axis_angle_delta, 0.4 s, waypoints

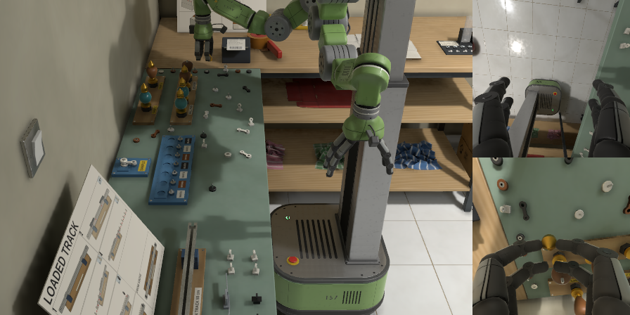R 478 -331 98, 0 1 -100, 11 99 1, 17, tips 18 -19 131, 18 14 131, -18 10 129, -18 -12 129. L 54 565 210, 0 0 -100, 100 7 0, 126, tips 18 74 147, 18 -74 147, -18 -74 147, -18 74 147. Base. Camera 348 1728 1016, 0 -83 -56, -100 0 -1

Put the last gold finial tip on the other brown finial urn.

right position: 0.7 0.4 0.6; rotation: 0.00 -0.01 1.00 32.7; gripper: 0.2; thumb: 0.0 0.5 -0.2; index: 0.0 -0.6 -0.3; middle: 0.0 -0.3 -0.1; ring: 0.0 0.3 -0.1
left position: 0.0 0.0 0.0; rotation: -0.84 0.54 0.00 0.1
base: 0.0 0.0 0.0
